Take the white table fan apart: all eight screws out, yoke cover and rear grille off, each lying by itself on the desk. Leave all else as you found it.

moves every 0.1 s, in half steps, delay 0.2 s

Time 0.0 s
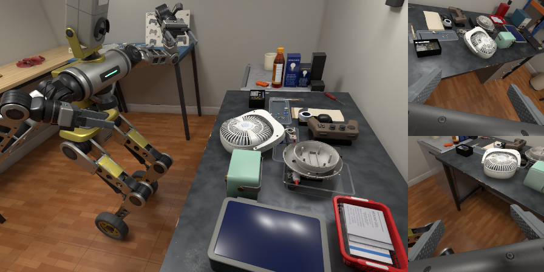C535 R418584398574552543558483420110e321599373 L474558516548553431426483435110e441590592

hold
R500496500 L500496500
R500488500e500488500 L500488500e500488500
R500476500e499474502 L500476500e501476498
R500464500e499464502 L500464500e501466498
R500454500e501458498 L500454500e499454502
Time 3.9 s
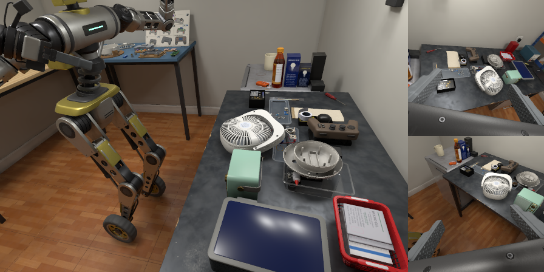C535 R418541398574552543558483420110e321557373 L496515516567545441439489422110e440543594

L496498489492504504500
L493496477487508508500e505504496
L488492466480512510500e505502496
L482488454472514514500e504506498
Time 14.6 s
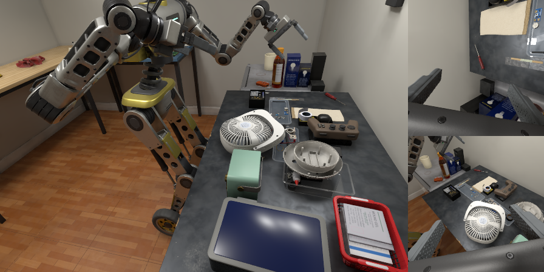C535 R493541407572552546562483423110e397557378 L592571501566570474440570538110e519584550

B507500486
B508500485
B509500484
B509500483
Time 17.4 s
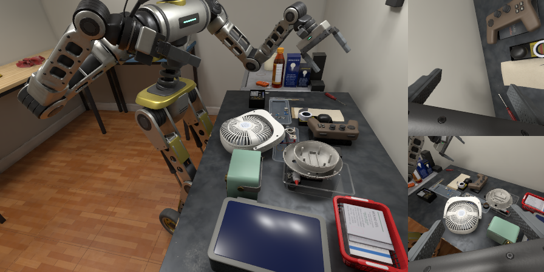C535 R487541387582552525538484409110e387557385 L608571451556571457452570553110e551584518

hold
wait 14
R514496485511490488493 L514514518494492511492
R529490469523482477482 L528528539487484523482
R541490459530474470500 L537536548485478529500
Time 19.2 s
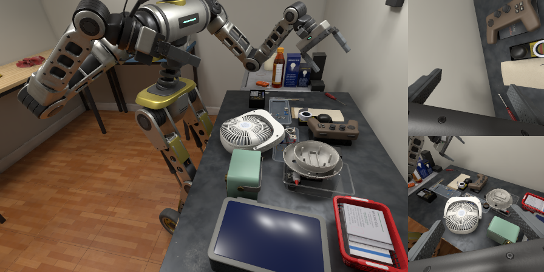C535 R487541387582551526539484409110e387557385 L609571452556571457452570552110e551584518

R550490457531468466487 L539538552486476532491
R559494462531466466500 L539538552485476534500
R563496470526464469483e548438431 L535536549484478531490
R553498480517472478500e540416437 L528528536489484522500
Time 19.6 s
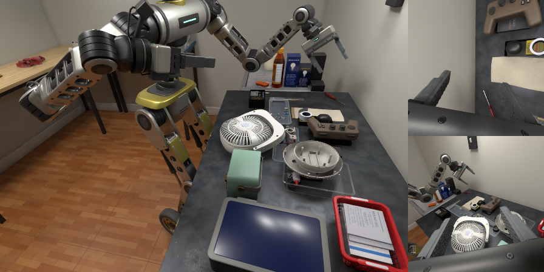C535 R497539378582523552555493417079e392557380 L616579462546578457429561535083e550585519

R537502491509480484500e533412453 L519518525495490514500
R528502499504484488500e535402461 L512510517496492509500
R526502499503484492500e545372464 L512510517494492511500
R528502496503486492500e567356471 L512512517494492511500
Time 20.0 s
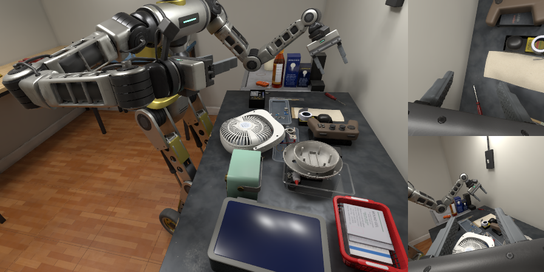C535 R507538375572504569569492428062e401541367 L622584469539581456418552523073e551585520

R532502494503488490500e583386477 L512512517496492509500
R544502501498482489481 L516516522495490514490
R565506514493472490500 L523522530491486518500
R582510524486466492481 L529528537487484523489
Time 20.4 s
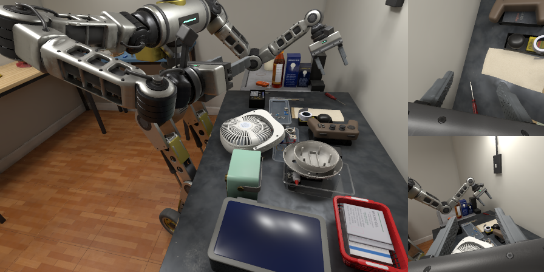C535 R513539374564499576576488436062e414515360 L624587473535582455413546516073e551584521

R583514536473466499500 L535532544487480528500
R580520543460470507500 L538534549486478532490
R564522538452480517500 L539536552486476532500
R547522528449490524500 L539536552484476531493
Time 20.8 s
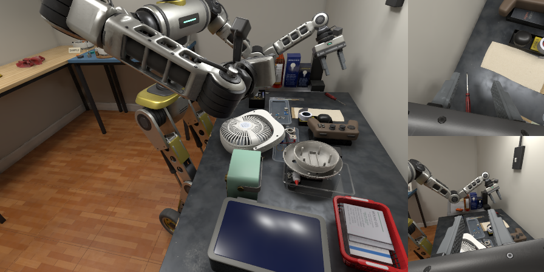C535 R530541379544510589589478459040e443506357 L631593481525584451404529500044e554581521

R529518512449498527500e530452530 L535530549485478529500
R516514502450502530500e513464522 L533526543488480526500
R508510493455506529500e505470516 L521518526492488517500
R502506491462506524500e502474514
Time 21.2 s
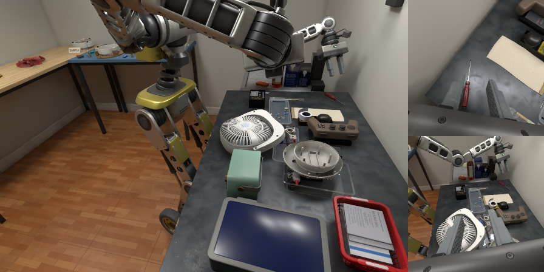C535 R539546384533544583594481473040e458496364 L638600491515583446402508484036e561574523

R499504492478504513500e501486508
hold
R500500500499500502500
R500500500
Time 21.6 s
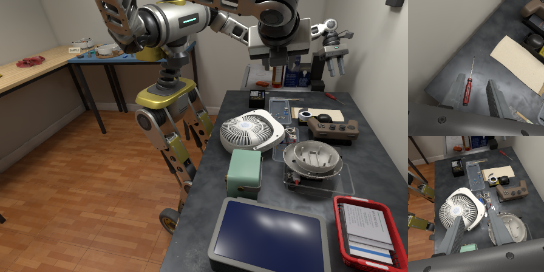C535 R540547383526570567596490473040e459491367 L641602494512582444402500478036e563570524

hold
R497500498
R493496490500502497500
R487488480498502496500
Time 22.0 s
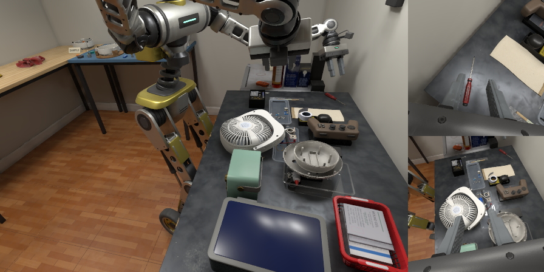C535 R540547383525570567596491473040e459491367 L641602494512582444402500478036e563570524

R479482469495502494500
R471478458493504492500
R460476450492506491500e450490497
R452472444490506490500e444488500
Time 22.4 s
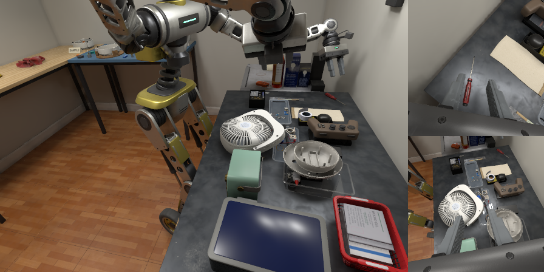C535 R536544378529571564595487472040e455490366 L641602494512582444402500479036e563570524

R445470440491506488500e436494499
R437470437491504486500e430500497
R429474438492504484500e421506498
R424478442493504482500e417514500
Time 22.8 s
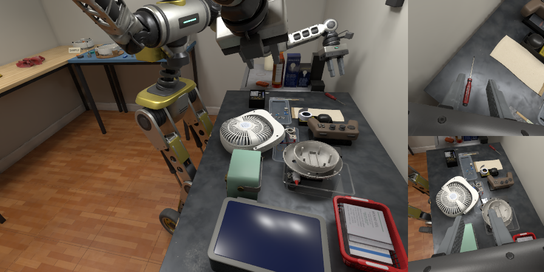C535 R525538365538572558592477469040e443489366 L641602494512582444402500479036e563570524

R420484450493504482500e417524500
R421492455496502482500e419536501
R424500465497498480500e423548499
R431510475499496479500e428556498
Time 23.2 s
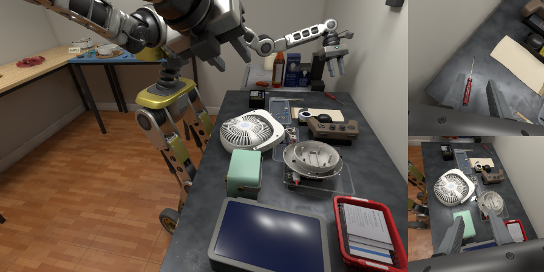C535 R509534353549569553587463468040e425492366 L641602494512582444402500479036e563570524

R441520485500492477500e437564500
R451528495501490478500
R465532503501488478500
R480536513501484478500e475582493
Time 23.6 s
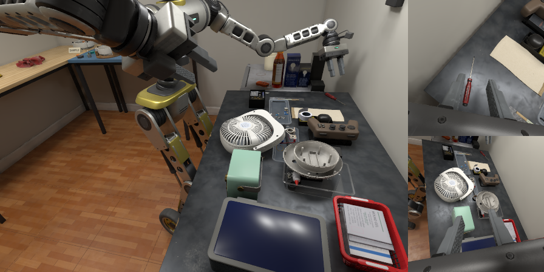C535 R494537349558560555581448471040e409504366 L641602494512582444402500479036e563570524

R495538519503482480500e494582488
R511538526503480482500e507584488
R523534533499480484500e519582485
R532528537498478486500e531576486
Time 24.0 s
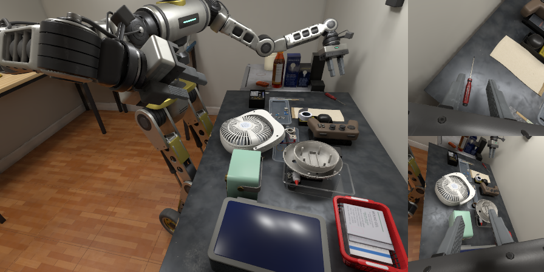C535 R491544352560550563574437479040e403521364 L641602494512582444402500479036e563570524

R541522541498476486500e542562484
R546518542495476486500e549554485
R547510543494476488500e552546487
R546504545493476490500e554536488
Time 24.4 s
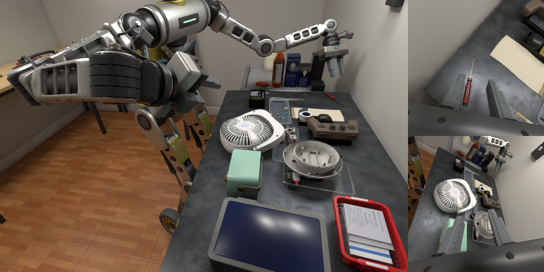C535 R499550360554545572569428493040e410538361 L641602494512582444402500478036e563570524

R547500543490478490500e556528490
R543498540489480492500e554522491
R537496538490482493500e549512492
R530494533492484494500e542508494
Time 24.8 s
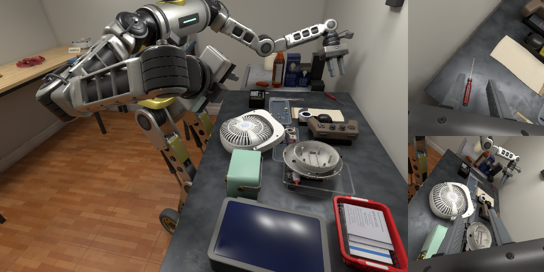C535 R509551369544546577563423509040e422546358 L641602494512582444402500478036e563570524

R524494528494486495500e535506497
R519496522492490497500e527502498
R512498514494494498500
R507498508
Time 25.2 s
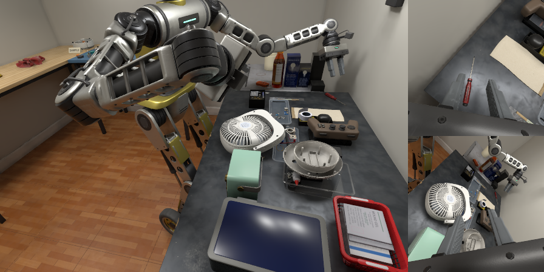C535 R515550376537549579559422521040e431548357 L641602494512582444402500478036e563570524

hold
hold
hold
R500506500e500506500 L500506500e499510504
R500522500e500522500 L500522500e499524504
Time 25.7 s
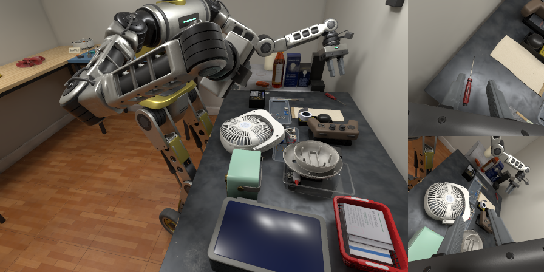C535 R517550378536550579558422524040e434548357 L641602494512582444402500478036e563570524

R501538498e500536500 L500538500e499538502
R501544498e500544500 L500546500e498544499
R498542499e500544500 L500542500e498544499
R499532502e500534500 L500530500e500536500
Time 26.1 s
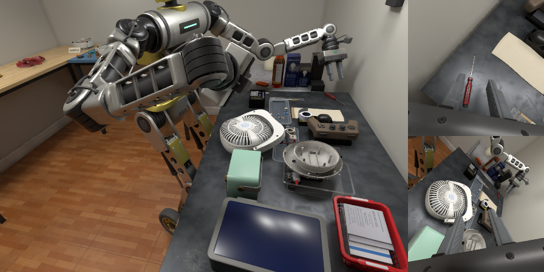C535 R517556378536550579558422523040e434552357 L641608494512582444402500478036e563574525

R500514500 L500514500
hold
hold
hold
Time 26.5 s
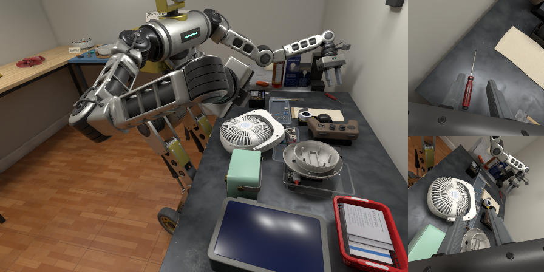C535 R517561377536550579558422523040e434559357 L641613494512582444402500478036e563582524

hold
L508528493500498500500
L514556485
L513566480
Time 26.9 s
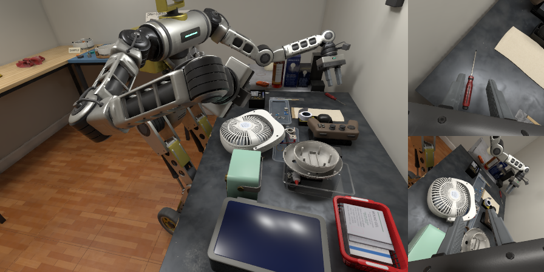C535 R517561377536550579558422523040e434559357 L641614494513582444402500478036e563581525

L507558480
L504534488
hold
hold
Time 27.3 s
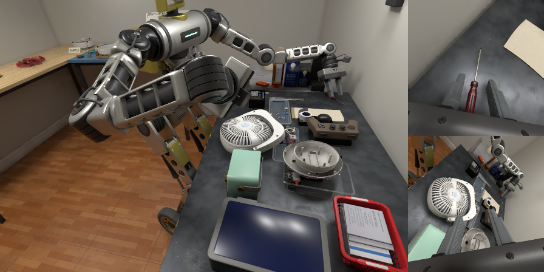C535 R517561377536550579558422523040e434559357 L643627490512582444402500478036e564580522

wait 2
L500502500
L500504500
L500506500
L500504500
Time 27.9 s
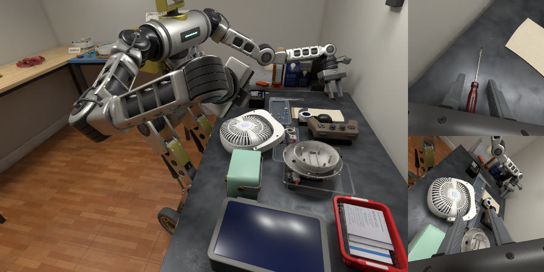C535 R517561377536550579558422523040e434559357 L643627490513582444403500478036e564580522

L500504500
L500504500
L500506500
hold
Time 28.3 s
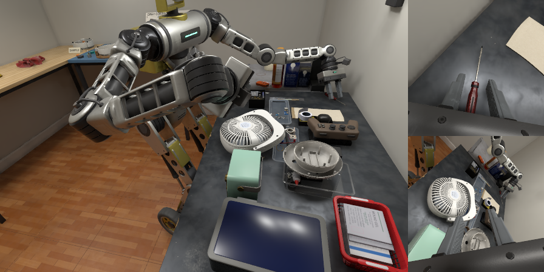C535 R517561377536550579558422523040e434559357 L643628490513582444403500478036e564580522

L500504500
L500504500
L500506500
L500506500
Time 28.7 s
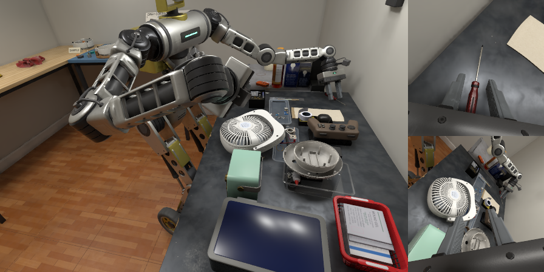C535 R517561377536550579558422523040e434559357 L643629490513582444403500478036e564580522

L500506500
L500508500
L500510500
L500512500
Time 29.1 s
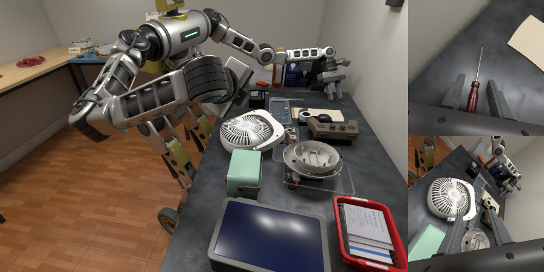C535 R517561377536550579558422523040e434559357 L643630490513582444403500478037e564579522

L500502500
hold
hold
hold
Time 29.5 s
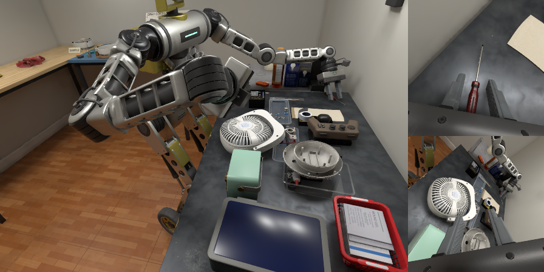C535 R517561377536550579558422523040e434559357 L643630490513582444403500478036e565579522

hold
hold
L500500500
L500498500500500500464
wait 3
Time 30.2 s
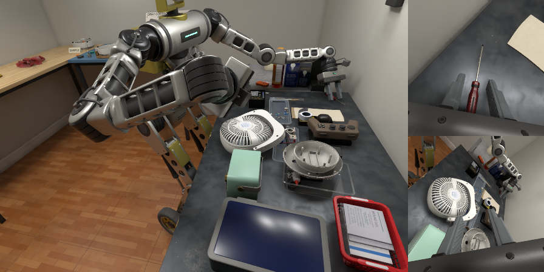C535 R517561377536550579558422523040e434559357 L643630490513582444403500478030e564580522

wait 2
R500496500 L500496500
R500482500e500482500 L500482500e500482500
R500466500e500464500 L500466500e500464500
R500460500e499456502 L500458500e500454500
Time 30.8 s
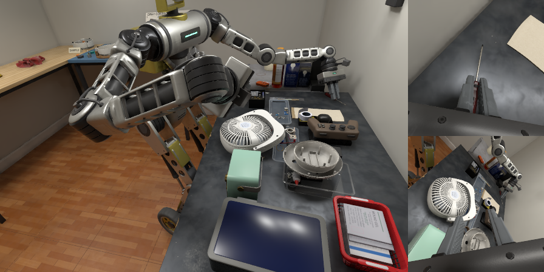C535 R517561377536550579558422523040e434559357 L643629490513582444403500478009e564580522

R500466500e499464502 L500466500e500462500
R500478500e500478500 L500480500e500476500
hold
R500500500
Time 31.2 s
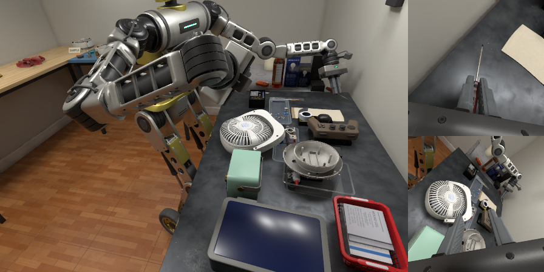C535 R517553377536550579558422523040e434551357 L643621490513582444403500478009e564571522

hold
L500498500
hold
R506498502501504506500 L489488494
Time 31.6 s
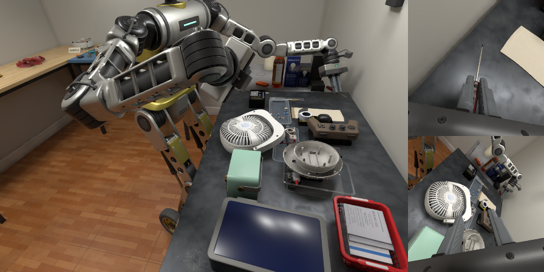C535 R517552377536550579558422523040e434550357 L643621490513582444403500478009e564571522

R515498504502510514500 L472468484
R522498504503514522500 L455454471500510493500
R524498505502516524500 L445446453499526484500
R524498505502516524500 L444446442498538476500
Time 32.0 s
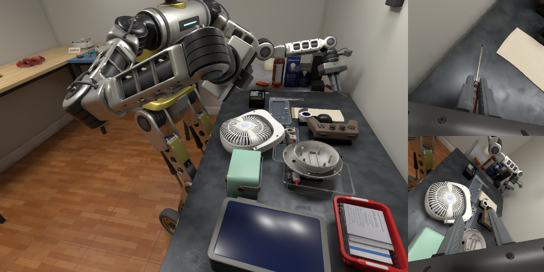C535 R518552378536551578562425521040e435550357 L641617489513582444403500477009e561575522

R524498505502516524500 L447448437499546472500
R524498505503518525500 L448450436500550467500
R524498505503518525500 L448452436498550466500
R524498505502516524500 L446452436500550467500
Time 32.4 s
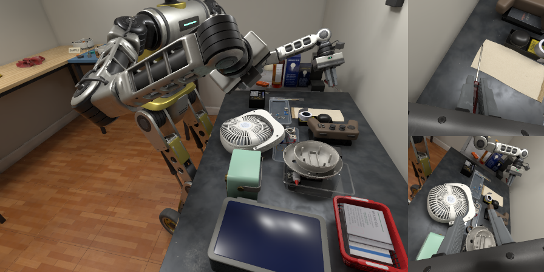C535 R523551379535556575577437511040e440549356 L629606478512580441401516502009e554584519

R524496505502516524500 L446452436500550467500
R525496507502516524500 L444452438500550467500
R524498505503516522500 L444454438501550466500
R524498505503516522500 L443454436503550467500
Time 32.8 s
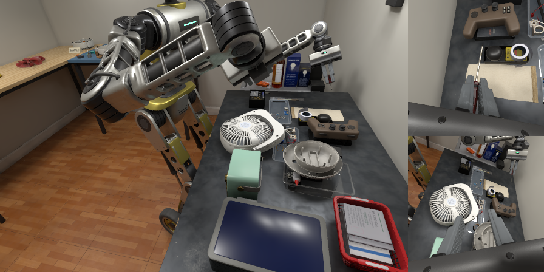C535 R528551380533561572588453500040e446547356 L617596464509577437416540537009e551586517

R524498505502516524500 L440454437503548467500
R522496507502516524500 L440456440503548467500
R522498507502516524500 L440456440503550467500
R524498505502516524500 L440456440503550467500e521480499
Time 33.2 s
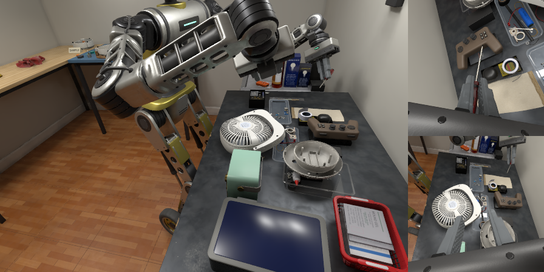C535 R534550381530565569594469488040e453544356 L605586450505576435447557563009e551586514

R524498505503516525500 L438458440503548467500e526476499
R516496505501514518500 L437462444503548467500e521476489
R509498502 L437462444505548466500e525468487
R501498498500502500500 L436464446505548466500e526464482
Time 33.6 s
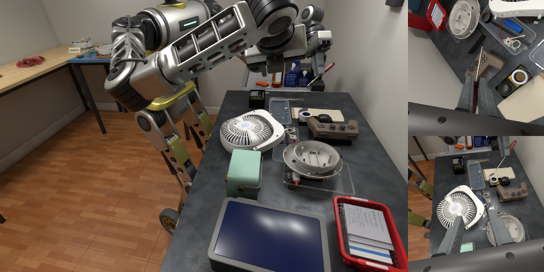C535 R539550383526569567596487476040e460542357 L591577437501577436489564576009e554583512

R500500500 L437468447505548466500
L437470447505548466500e521462469
L437472450508548466500e526452469
L439474454510548467500e518454463
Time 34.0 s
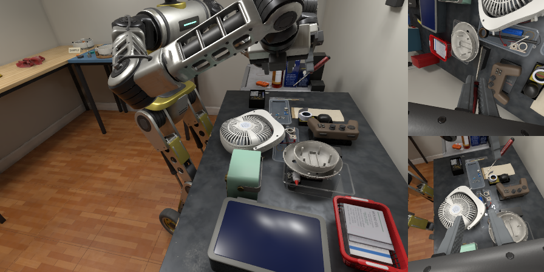C535 R540550383526570567596491473040e461541357 L578569426498579439533558575009e559576507

L441478455510548467500
L441482455511550468500e511452458
L445488460513548470500e513444462
L449492464513548470500e506450459
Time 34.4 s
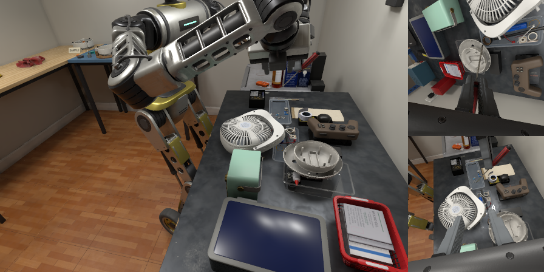C535 R540549383526570567596491473040e461541357 L564564415498584445570540559009e563566499

L453498467515548471500e498456456
L457504470518550473500e500444460
R500500500 L464508475521550473500e498444463
L473514479521548476500
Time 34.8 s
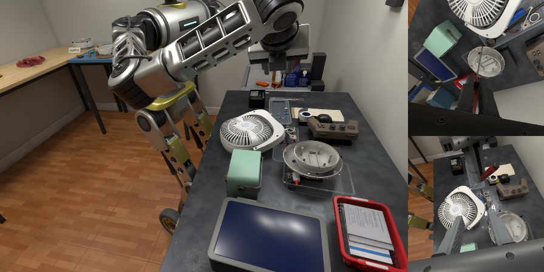C535 R540550383526570567596491473040e461541357 L553562407500589455594516531009e564555490

L482520484524548478500
L491524488525546484500e487464468
L500526493524542488500e493458477
L505520496516530492500
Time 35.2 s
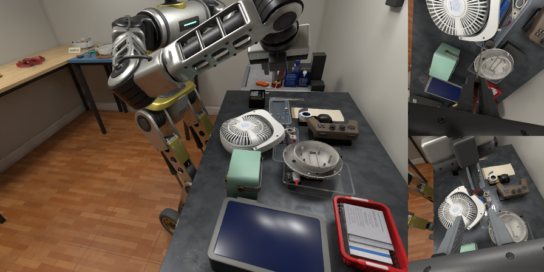C535 R540550383526570567596491473040e461541357 L547565403503595470600496496009e562545481

L504508498508512496500
hold
L500500500500500500500
hold
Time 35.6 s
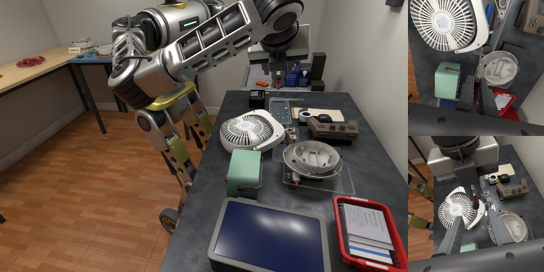C535 R540550383526570567596491473040e461541357 L547569402504598481596491473009e561540478

hold
B500500501
B498500505
B496500510
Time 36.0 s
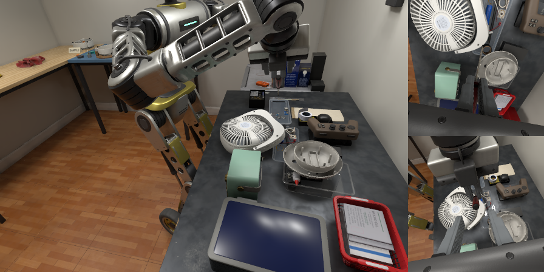C535 R540550383526570567596490473040e461541357 L547569402504598482596491473009e560540478

B494500516
B493500521
B491500526
B488500531
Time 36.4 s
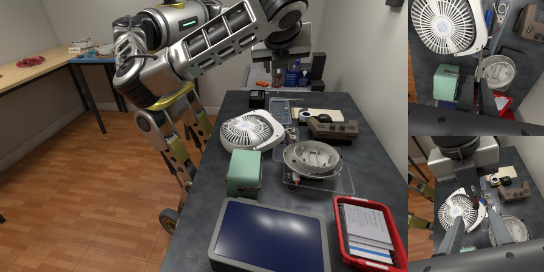C535 R542550387523570567597490477040e463541358 L548569406504598482597491477009e559540481

L500498503 B486499536
B485499541
R502500501 L500500500 B484499546
B482499550
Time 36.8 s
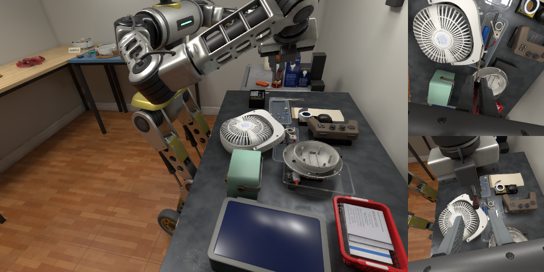C535 R546550398516570569599491486040e470541361 L551569418506598482599491486009e555540493

B480499554
B478499559
B477499563
L500500503 B476499566
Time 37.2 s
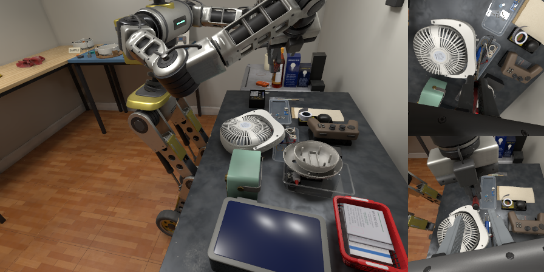C535 R551550416506570571600491502040e481541368 L552569436509598483600491502009e546540510

B475498569
B474498573
B473498576
B472498578
